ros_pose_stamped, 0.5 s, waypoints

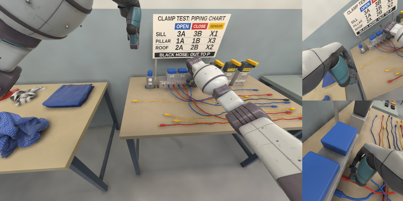R 982 -393 34, 25 28 -93, 1 -96 -28, 0, tips 24 42 133, 27 70 136, 8 56 78. L 655 22 429, 0 0 -100, -100 0 0, 13, tips 24 -34 133, 26 -81 135, 8 -55 93. Base. Head -4 40. Camera 227 -6 530, 76 -5 -64, -7 -100 0
right_pose: {position: {x: 0.9818, y: -0.3934, z: 0.0335}, orientation: {x: -0.982, y: 0.012, z: -0.123, w: 0.142}}
right_gripper: {position: 0.0003}
right_thumb: {thumb_x: 0.0244, thumb_y: 0.0421, thumb_z: 0.1335}
right_index: {index_x: 0.0270, index_y: 0.0697, index_z: 0.1363}
right_middle: {middle_x: 0.0085, middle_y: 0.0560, middle_z: 0.0784}
left_pose: {position: {x: 0.6552, y: 0.0217, z: 0.4291}, orientation: {x: -0.707, y: 0.707, z: 0.000, w: 0.000}}
left_gripper: {position: 0.0132}
left_thumb: {thumb_x: 0.0240, thumb_y: -0.0345, thumb_z: 0.1333}
left_index: {index_x: 0.0259, index_y: -0.0814, index_z: 0.1350}
left_middle: {middle_x: 0.0082, middle_y: -0.0548, middle_z: 0.0932}
base: {forward: 0.0000, left: 0.0000, turn_left: 0.000}
head: {pan: -0.070, tilt: 0.699}

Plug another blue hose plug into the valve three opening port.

right_pose: {position: {x: 0.9862, y: -0.3939, z: 0.0323}, orientation: {x: -0.982, y: 0.011, z: -0.124, w: 0.142}}
right_gripper: {position: 0.0000}
right_thumb: {thumb_x: 0.0264, thumb_y: 0.0531, thumb_z: 0.1285}
right_index: {index_x: 0.0291, index_y: 0.0586, index_z: 0.1302}
right_middle: {middle_x: 0.0084, middle_y: 0.0560, middle_z: 0.0783}
left_pose: {position: {x: 0.6554, y: 0.0218, z: 0.4290}, orientation: {x: -0.707, y: 0.707, z: 0.000, w: 0.000}}
left_thumb: {thumb_x: 0.0239, thumb_y: -0.0338, thumb_z: 0.1335}
left_index: {index_x: 0.0257, index_y: -0.0808, index_z: 0.1352}
left_middle: {middle_x: 0.0082, middle_y: -0.0549, middle_z: 0.0932}
base: {forward: 0.0001, left: 0.0001, turn_left: 0.000}
